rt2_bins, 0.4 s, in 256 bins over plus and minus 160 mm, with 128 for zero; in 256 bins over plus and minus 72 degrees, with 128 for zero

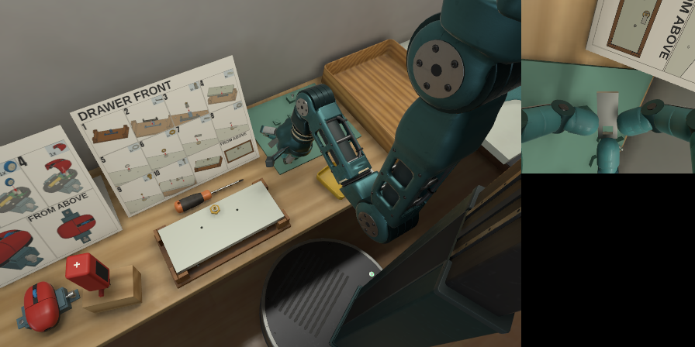R 374 -126 96, 58 -28 -76, 58 -52 63, 17, tips 0 -18 136, 15 9 136, -14 8 136. Base. Camera 103 384 831, 28 -45 -85, -82 -57 3

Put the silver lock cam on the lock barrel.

0 131 167 130 106 141 178 250 128 129 128 128 128 128 128 128 128 128 128 128
